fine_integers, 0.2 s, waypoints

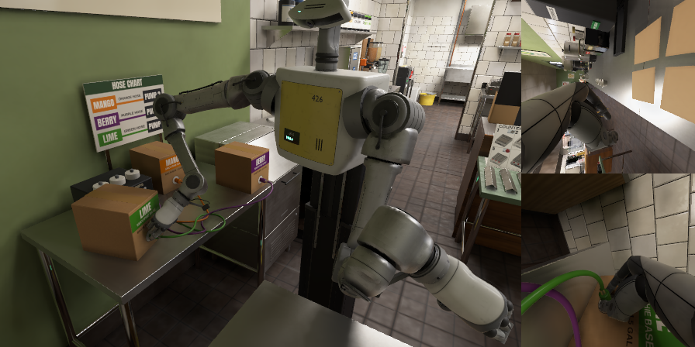R 471 -360 57, 32 -54 -78, 86 51 0, 4, tips 16 37 133, 17 67 135, 7 48 68, -11 47 60. L 293 539 274, -69 14 -71, -19 -98 0, 14, tips 15 -30 134, 17 -72 135, 7 -47 80, -11 -43 71. Base. Camera 826 559 709, -63 -66 -41, -73 68 2
47072,-36030,5659,12419,21928,-4428,432,1646,3733,13319,1652,6729,13509,708,4841,6755,-1073,4684,6031,29318,53949,27358,-28233,2688,11634,1351,1514,-2968,13398,1657,-7186,13522,694,-4691,8032,-1065,-4316,7133,0,0,0

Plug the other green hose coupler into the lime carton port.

47725,-37251,5629,12493,21867,-4420,0,1941,6612,12034,2249,3617,12114,702,4799,6802,-1071,4622,6042,29391,53786,27428,-28199,2666,11638,1319,1535,-2999,13400,1637,-7209,13521,686,-4716,8070,-1066,-4402,7055,7,-28,-7
